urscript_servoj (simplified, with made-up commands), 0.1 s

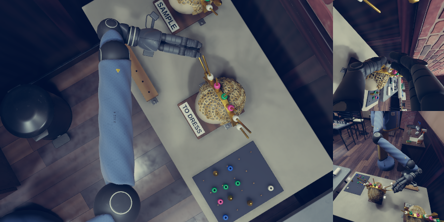R joints 57 46 -66 56 -13 -105 132, 885 -833 250, -18 -96 -19, -25 -15 96, 8, tips 0 -17 176, 15 11 176, -15 17 178. Torso joints 786. Base. Camera 575 -757 1520, 9 1 -100, -2 -100 -1
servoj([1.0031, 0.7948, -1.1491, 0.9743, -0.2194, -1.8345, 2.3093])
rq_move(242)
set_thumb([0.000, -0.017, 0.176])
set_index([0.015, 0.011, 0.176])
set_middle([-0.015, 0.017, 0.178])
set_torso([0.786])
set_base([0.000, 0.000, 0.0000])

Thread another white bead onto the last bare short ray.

servoj([0.9950, 0.8003, -1.1482, 0.9810, -0.2159, -1.8317, 2.3115])
rq_move(255)
set_thumb([0.000, -0.011, 0.174])
set_index([0.015, 0.010, 0.176])
set_middle([-0.015, 0.010, 0.176])
set_base([0.000, 0.000, 0.0002])
